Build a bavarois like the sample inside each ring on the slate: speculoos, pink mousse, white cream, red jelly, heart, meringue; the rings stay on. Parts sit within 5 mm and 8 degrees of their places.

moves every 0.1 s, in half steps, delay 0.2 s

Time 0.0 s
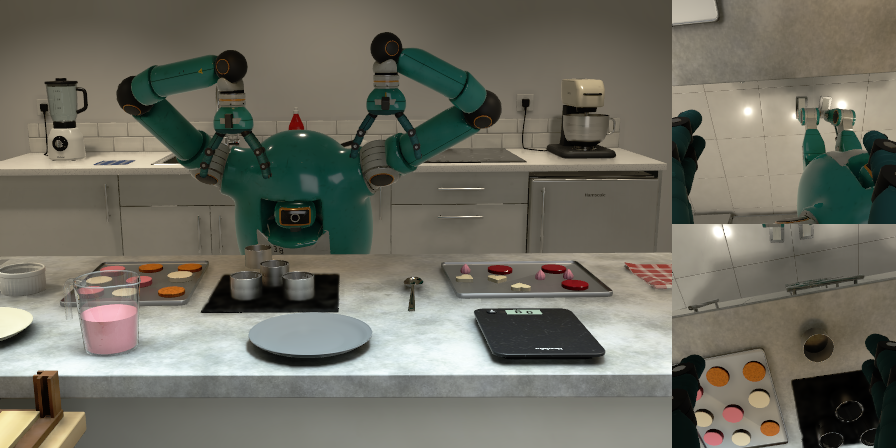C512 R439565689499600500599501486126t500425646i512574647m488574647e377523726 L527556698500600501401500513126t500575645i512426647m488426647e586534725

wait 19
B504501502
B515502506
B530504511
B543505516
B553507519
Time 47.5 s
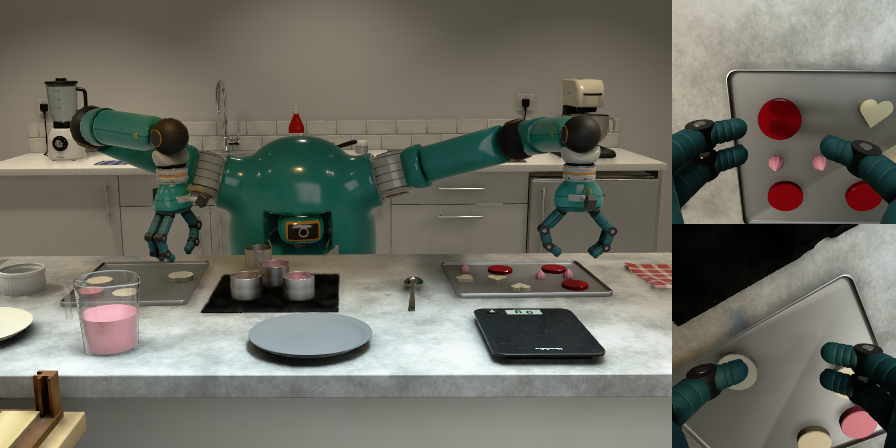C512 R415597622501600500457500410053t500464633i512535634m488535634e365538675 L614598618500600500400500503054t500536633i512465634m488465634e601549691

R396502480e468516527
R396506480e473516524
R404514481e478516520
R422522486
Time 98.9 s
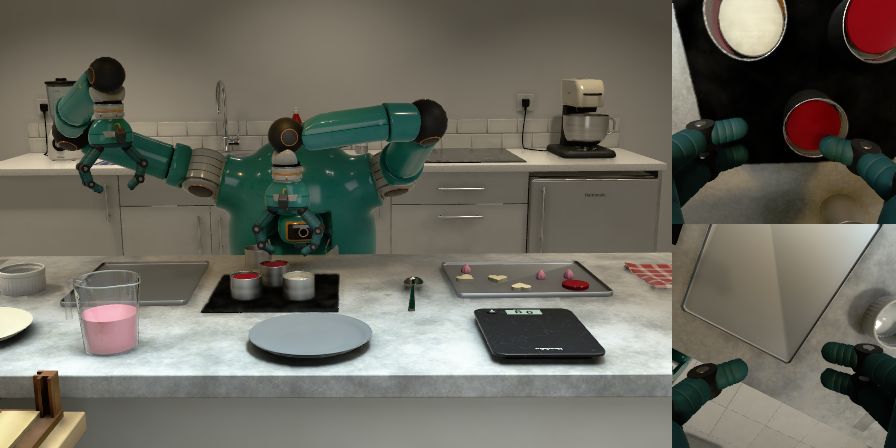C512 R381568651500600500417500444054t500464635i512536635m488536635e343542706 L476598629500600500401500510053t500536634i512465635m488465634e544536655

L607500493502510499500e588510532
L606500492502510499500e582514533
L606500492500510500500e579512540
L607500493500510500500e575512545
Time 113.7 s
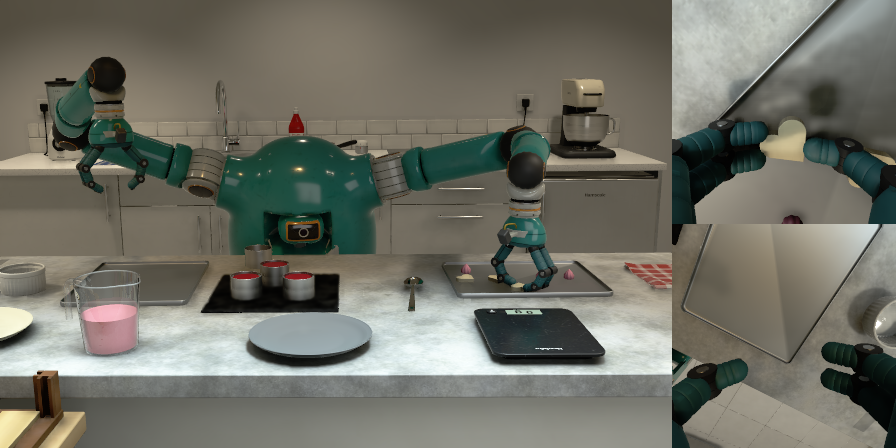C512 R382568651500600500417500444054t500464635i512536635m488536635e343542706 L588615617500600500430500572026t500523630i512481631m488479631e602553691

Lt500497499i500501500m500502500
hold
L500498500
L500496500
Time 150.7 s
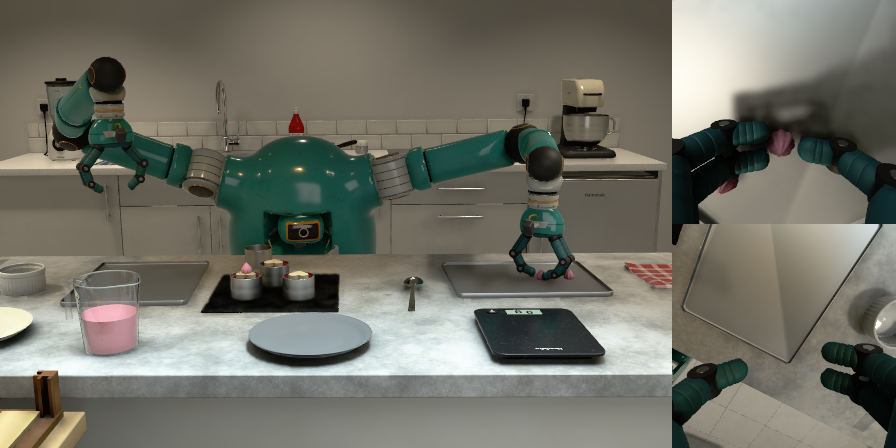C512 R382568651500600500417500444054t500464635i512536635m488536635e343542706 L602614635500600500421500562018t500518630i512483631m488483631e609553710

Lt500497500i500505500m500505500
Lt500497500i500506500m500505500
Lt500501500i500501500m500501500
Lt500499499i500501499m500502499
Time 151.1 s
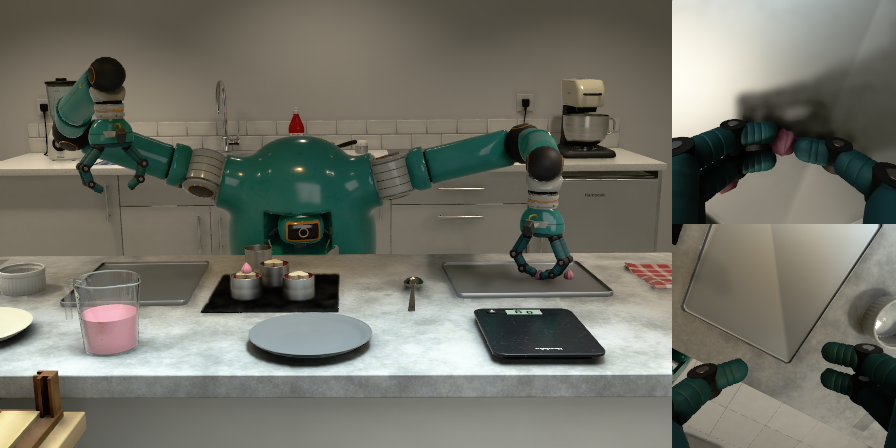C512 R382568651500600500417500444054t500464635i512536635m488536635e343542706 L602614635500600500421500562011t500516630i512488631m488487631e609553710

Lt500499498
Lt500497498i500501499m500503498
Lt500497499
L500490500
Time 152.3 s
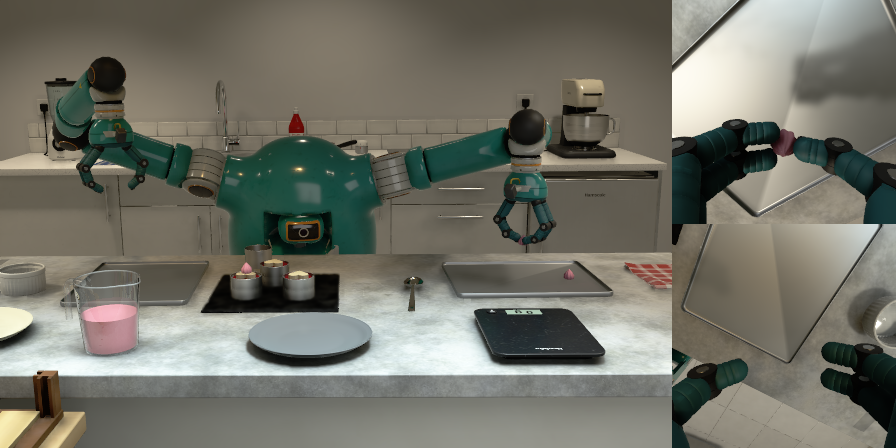C512 R382568651500600500417500444054t500464635i512536635m488536635e343542706 L590594635500600500423500564010t500516630i512489631m488488631e607551707

L390496496501506502500
L390500496501506502500
L390502496
L393502497501504502500
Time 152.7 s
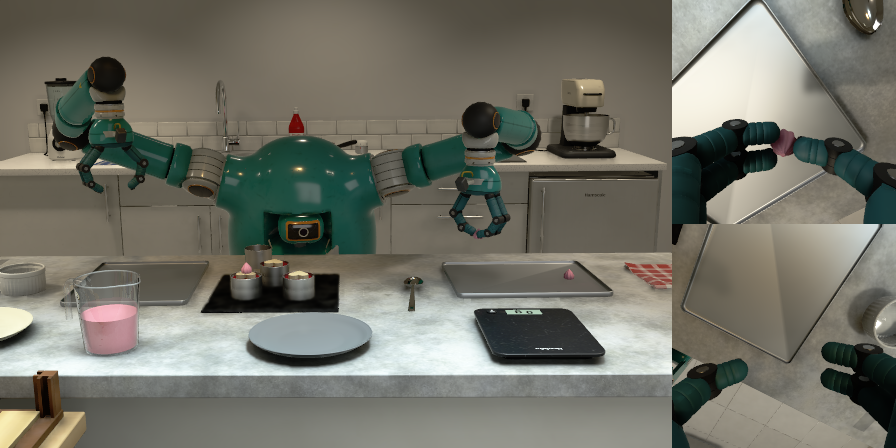C512 R382568651500600500417500444054t500464635i512536635m488536635e343542706 L563592634501600500426500567010t500516630i512489631m488488631e602547696

L393500497501506502500e459476445
L390500496498506501500
L390498496498504501500
L391500498501504502500
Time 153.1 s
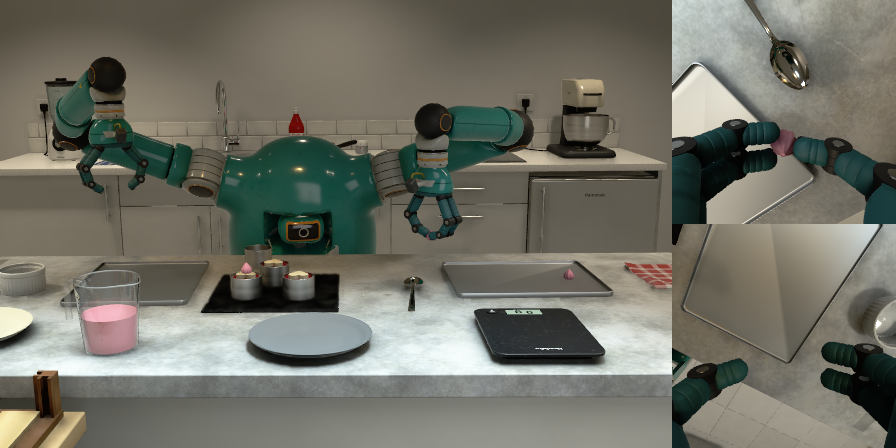C512 R382568651500600500417500444054t500464635i512536635m488536635e343542706 L543592633501600500428500569010t500516630i512489631m488488631e596543687

L394502495501506502500
L392500495e430480444
L392500495500504500500e425478448
L393500497500506500500e420482451
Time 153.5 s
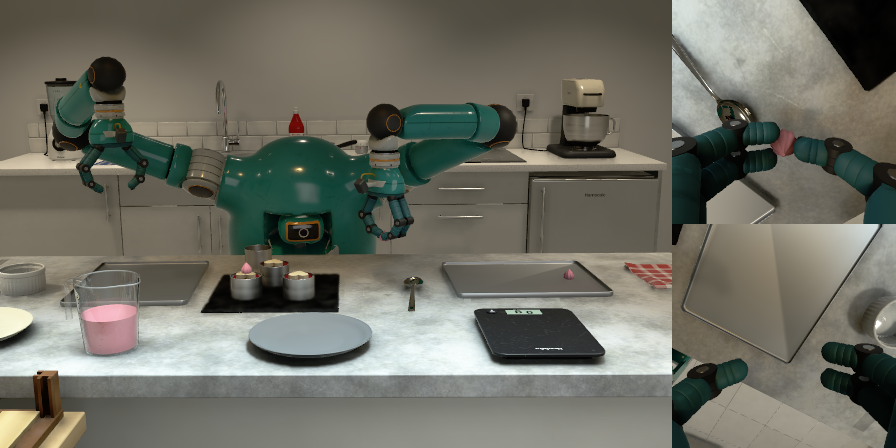C512 R382568651500600500417500444054t500464635i512536635m488536635e343542706 L519592632500600500430500572010t500516630i512489631m488488631e584540673

L392500495500506503500e416490453
L392500495500504503500e413492459
L393500497498504501500e407492465
L396504497500506500500e406496470
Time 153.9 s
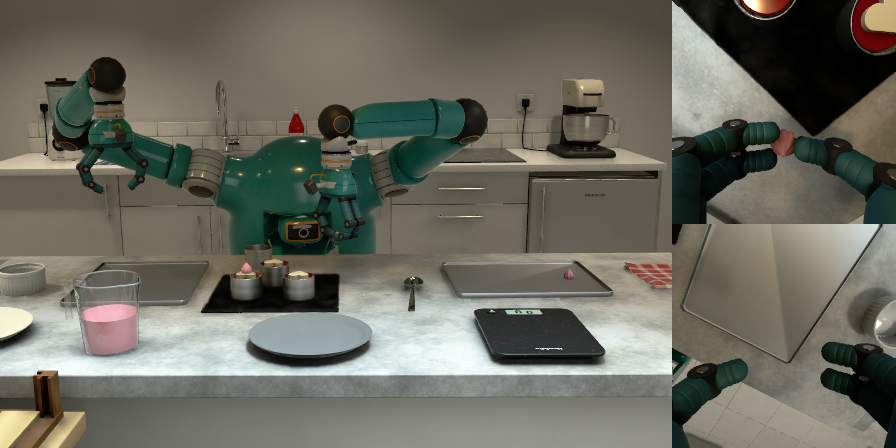C512 R382568651500600500417500444054t500464635i512536635m488536635e343542706 L495592631500600500433500574010t500516630i512489631m488488631e566536662

L397512496500506500500
L412520496498504501500
L436534499498504501500
L463538499500504503500
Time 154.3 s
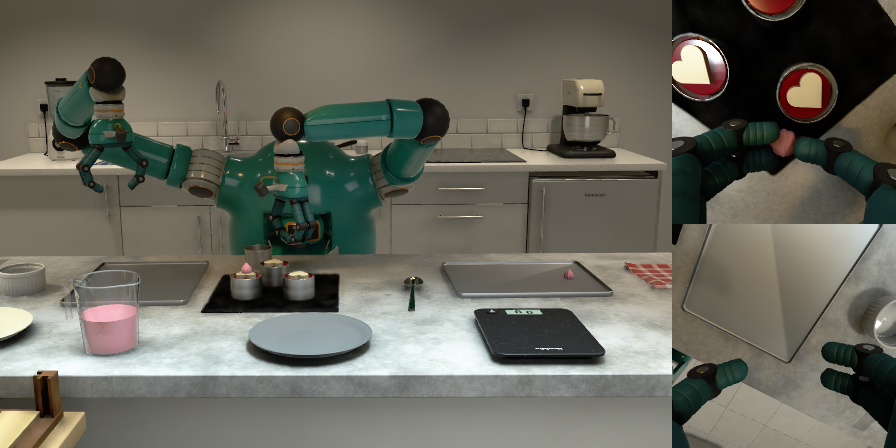C512 R381568651500600500417500444054t500464635i512536635m488536635e343543706 L472594630501600500436500577010t500516630i512489631m488488631e545535655

L484534499501504502500
L499522498
L500510500
hold
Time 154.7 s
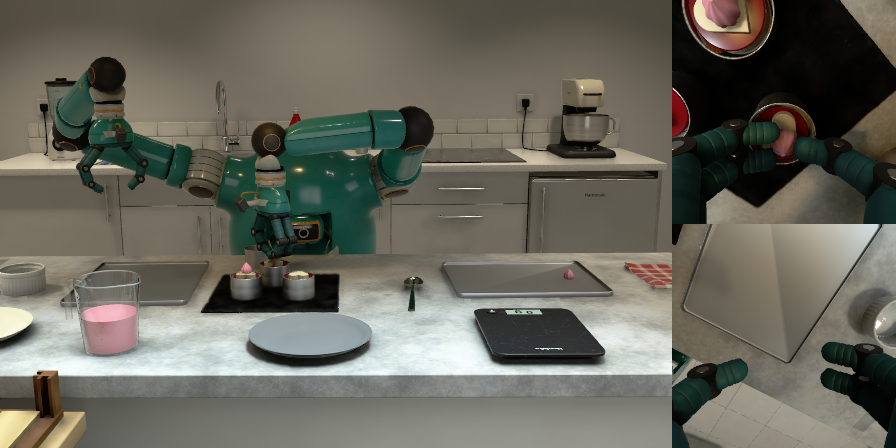C512 R382568651500600500417500444054t500464635i512536635m488536635e343543706 L465601630500600501438500578010t500516630i512489631m488488631e536539652

hold
hold
L504500499
L507500500
hold
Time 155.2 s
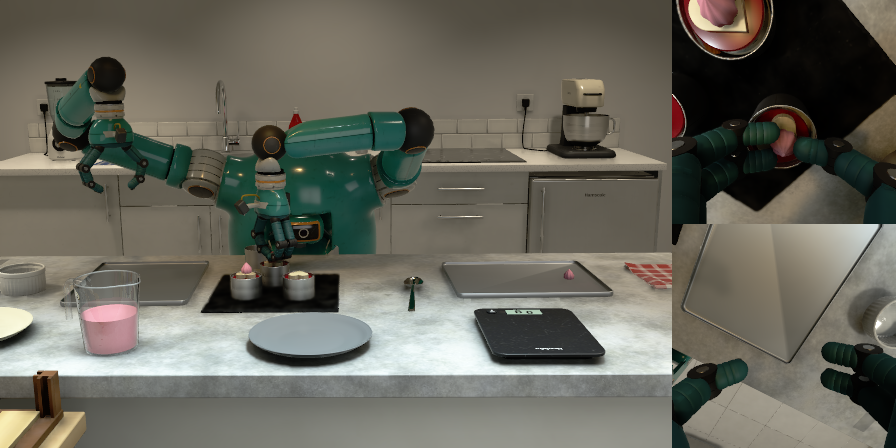C512 R382568651500600500417500444054t500464635i512536635m488536635e343543706 L465602630500600500438500579010t500516630i512489631m488488631e537540652

hold
hold
Lt500499500i500501500m500502499
L503502500t500501500i500501500m500501500
L503500500t500502500i500498500m500498500
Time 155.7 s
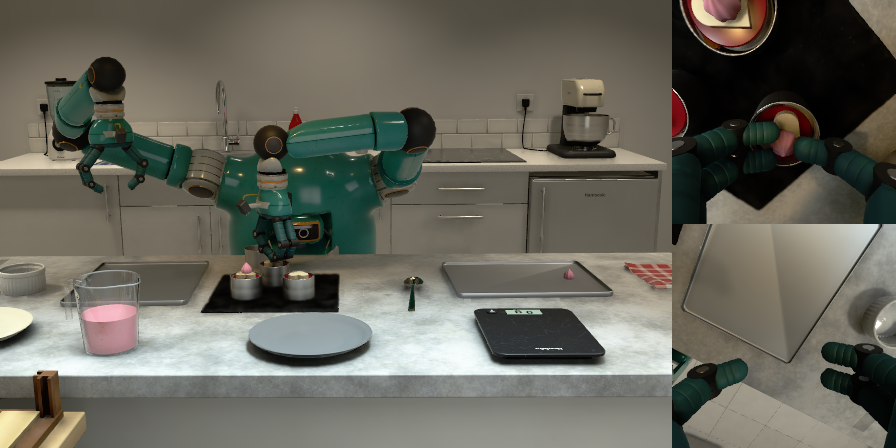C512 R382568651500600500417500444054t500464635i512536635m488536635e343543706 L466602630500600500438500579010t500516630i512489631m488488631e537540652

Lt500503500i500497500m500497500
L500496500t500504500i500495500m500495500
L500492500t500506500i500491500m500492500
L504480499t500504500
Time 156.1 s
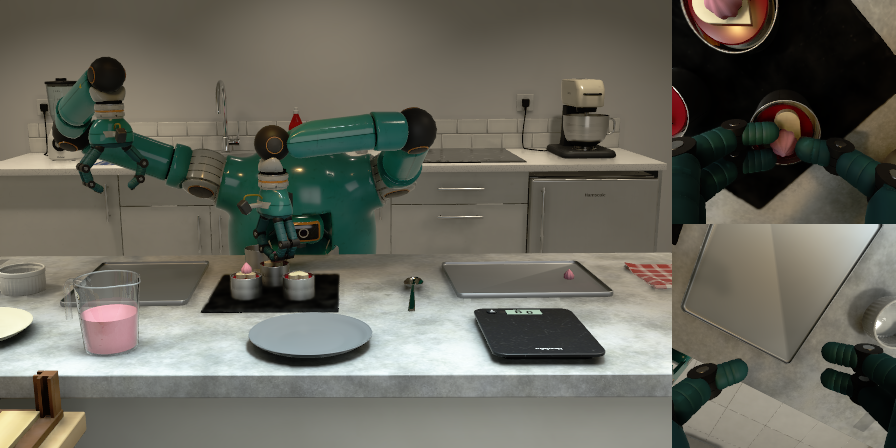C512 R382568651500600500417500444054t500464635i512536635m488536635e343543706 L466602630500600501438500579013t500517630i512488631m488487631e538540652

L514468500
L543460502e539474517
L574462505
L596476504
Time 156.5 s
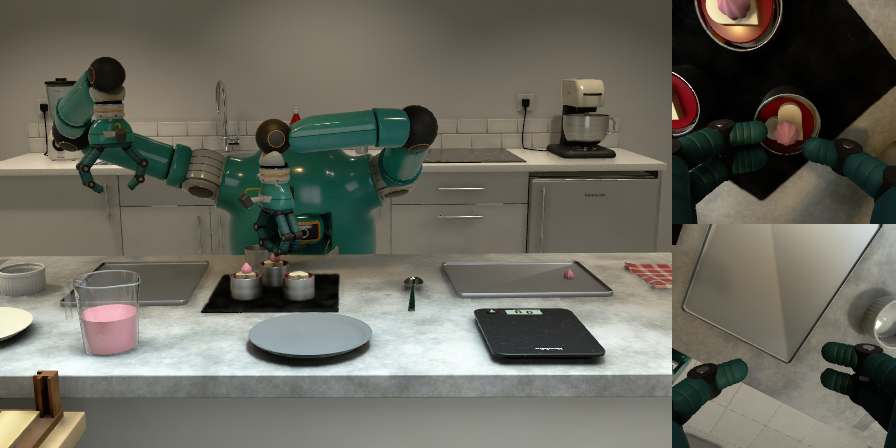C512 R381568651500600500417500444054t500464635i512536635m488536635e343543706 L468598630500600500438500578026t500522630i512480631m488479631e539538653

L604490503500500500500m500500499
L607496503
L606500505e588506539
L606500505e585506545
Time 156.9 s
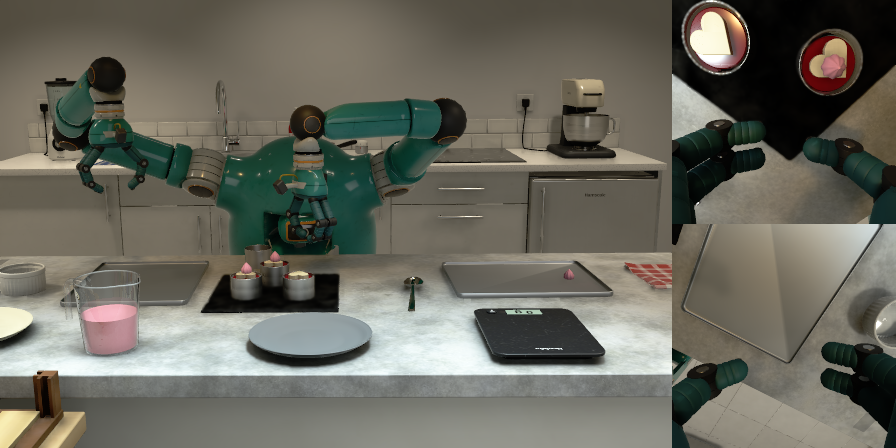C512 R382568651500600500417500444054t500464635i512536635m488536635e343542706 L487592631499600500438500578027t500523630i512479631m488479631e557536658

L607498503e579510547
L607500503500498497500e577514551
L607502503e571516553
L607500503e566518556
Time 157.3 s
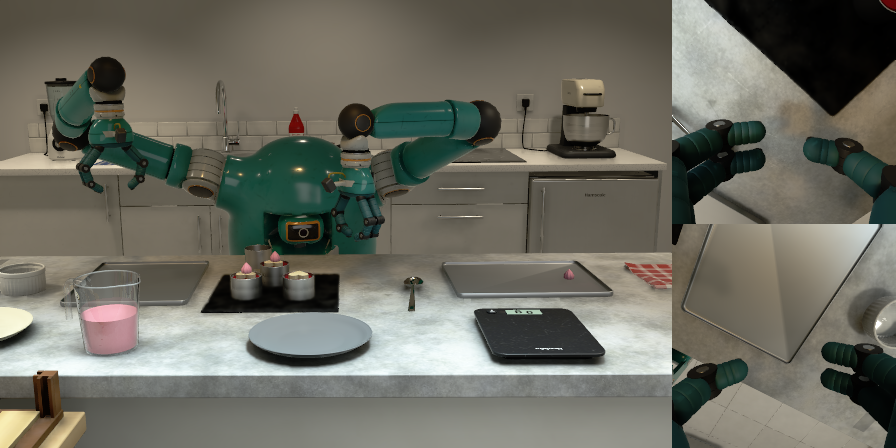C512 R382568651500600500417500444054t500464635i512536635m488536635e343542706 L510592632499600500438500579027t500523630i512479631m488479630e576538668

L607500503e561518560
L604500503
L606498502
L607500503499498498500
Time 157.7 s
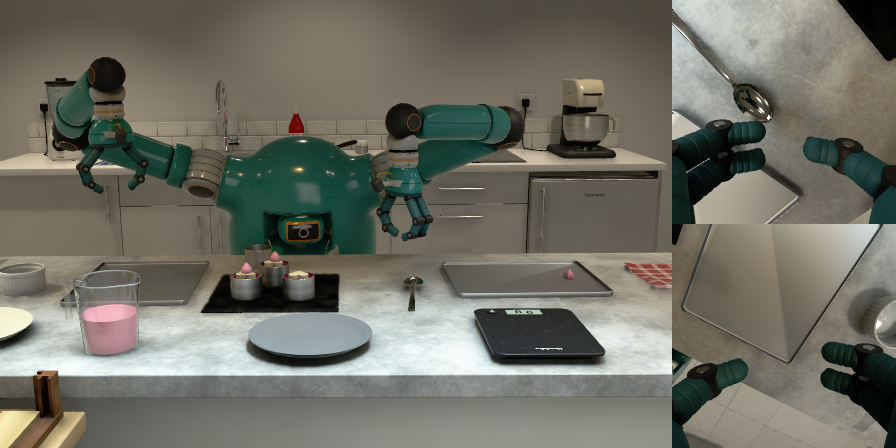C512 R382569651500600500417500444054t500464635i512536635m488536635e343543706 L534592633500600500437500578027t500523630i512479631m488479630e591542680

L607500503
L606500502
L606500505
L607500503
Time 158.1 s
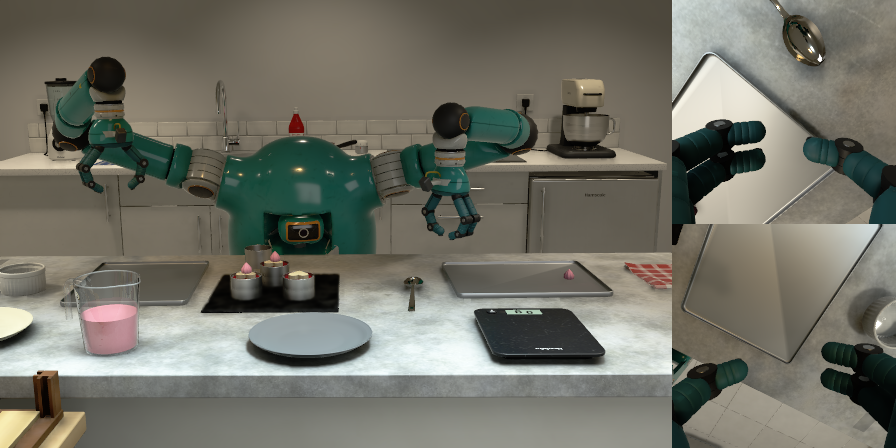C512 R382568651500600500417500444054t500464635i512536635m488536635e343543706 L557592633500600500437500577027t500523630i512479631m488479630e601546693

L607500503
L606500502
L606500502499498498500
L607502503
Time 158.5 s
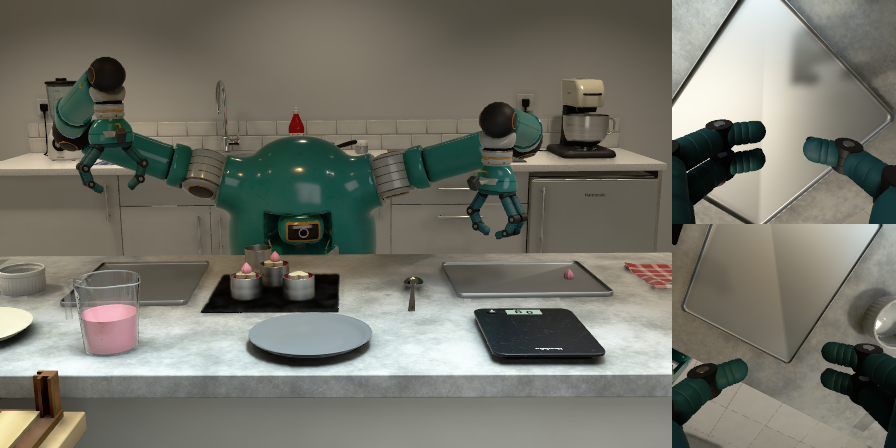C512 R382568651500600500417500444054t500464635i512536635m488536635e343543706 L580592634500600500437500578027t500523630i512479631m488479630e606550703

L606506505
L600520504
L586534501
L553550502
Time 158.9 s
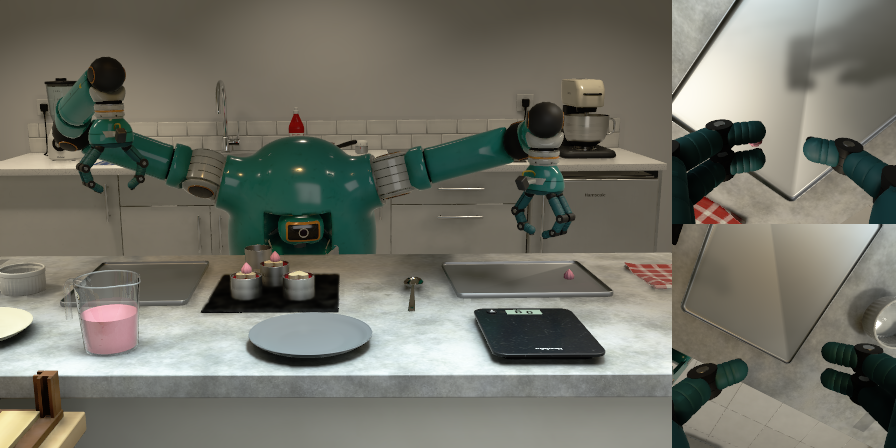C512 R382568651500600500417500444054t500464635i512536635m488536635e343543706 L604592635500600500436500577027t500523630i512479631m488479630e608551708

L522556500
L504546499500498500500
L498532501
L498516501
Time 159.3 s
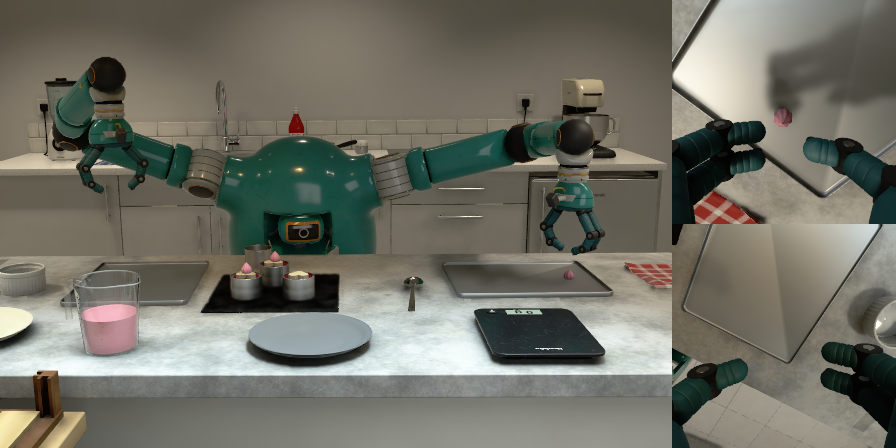C512 R382568651500600500417500444054t500464635i512536635m488536635e343543706 L616602635500600500436500577027t500523630i512479631m488479630e608553709

hold
hold
L500512500
L498522501
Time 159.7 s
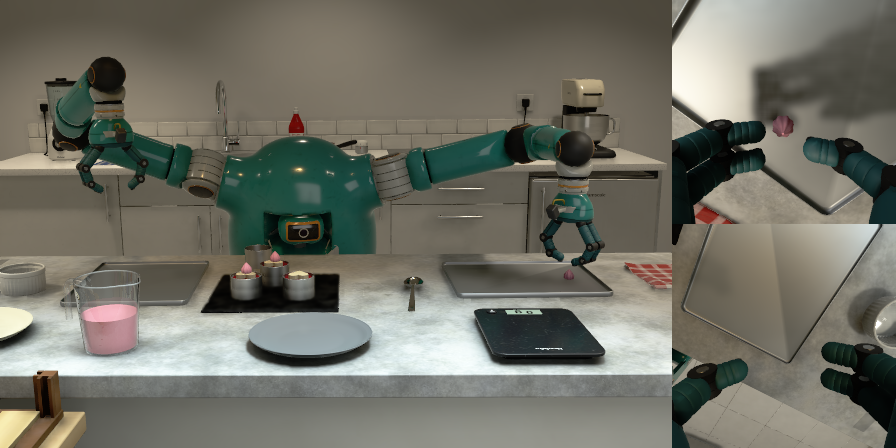C512 R382568651500600500417500444054t500464635i512536635m488536635e343543706 L616607635500600500435500576027t500523630i512479631m488479630e608553710

L498528501
L500526500
L500520500
L500514500
